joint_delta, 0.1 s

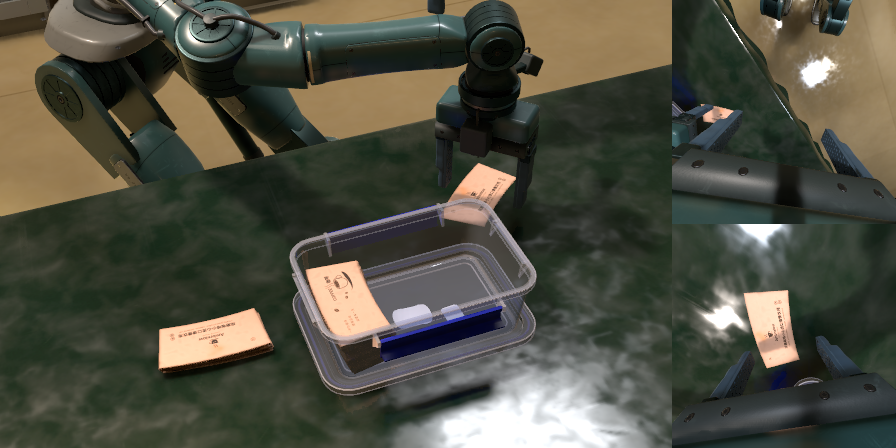R joints 74 24 -70 56 -110 94 -62, 600 -210 34, -1 -1 -100, 100 1 -1, 86. L joints 98 8 -84 76 -84 99 -111, 480 -20 191, 0 0 -100, 0 100 0, 110. Torso joints 293. Camera 923 -1105 801, -39 65 -66, 88 47 -6

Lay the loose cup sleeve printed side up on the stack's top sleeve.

R490492498485492480523500
